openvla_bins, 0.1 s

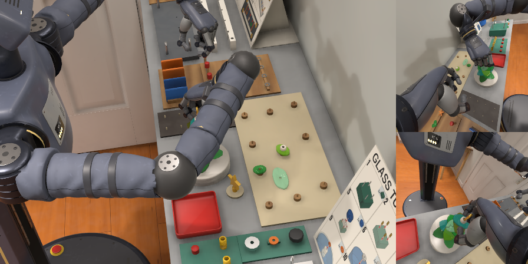R 2 -18 1519, -3 80 59, -79 -38 48, 16, tips 16 25 107, 17 68 109, 6 44 74, -10 40 66, -21 39 60. L -11 -198 1596, -15 87 47, -79 -39 48, 16, tips 17 -26 107, 18 -68 108, 7 -44 74, -9 -41 66, -21 -39 60. Camera 2012, -8 -72 -69

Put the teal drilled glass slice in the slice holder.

128 128 128 128 128 128 5 128 131 127 128 126 127 128 128 127 128 128 127 129 128 126 128 128 128 128 128 128 41 128 128 128 128 128 128 128 128 128 128 128 128 128 128 128
